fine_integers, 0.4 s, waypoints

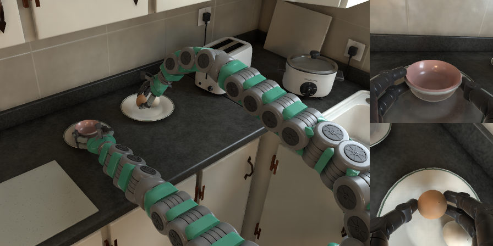R 910 -574 60, 60 4 -80, 43 -85 29, 36, tips 0 -27 146, 12 26 147, -12 25 147. L 986 -334 39, 83 -53 -17, -54 -84 0, 73, tips 0 48 145, 12 -44 146, -12 -39 146. Camera 280 512 837, 31 -76 -57, -91 -41 5
90997,-57395,5991,27396,7899,9391,3552,0,-2735,14577,1152,2574,14671,-1151,2480,14680,98601,-33401,3897,20769,-6069,17508,7266,0,4823,14524,1152,-4445,14638,-1152,-3862,14623

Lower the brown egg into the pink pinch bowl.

90959,-52493,11728,27440,7923,9353,2105,0,-1994,14397,1151,1924,14500,-1151,1930,14567,98580,-33445,3916,20813,-6013,17462,5775,0,4210,14521,1152,-3998,14631,-1152,-3322,14554
